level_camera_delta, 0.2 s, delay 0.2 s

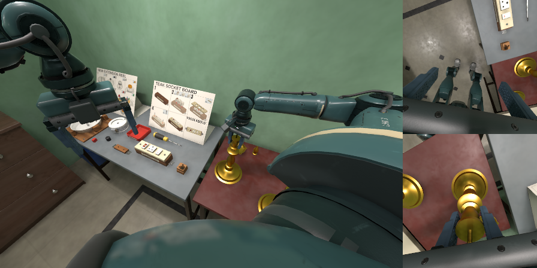R 147 442 415, -1 100 0, -79 0 61, 37. L -222 231 234, 0 100 0, 84 0 54, 110. Base. Camera 673, 0 68 73, 100 0 0

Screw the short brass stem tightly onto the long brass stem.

R500509500500500500487 L500500500
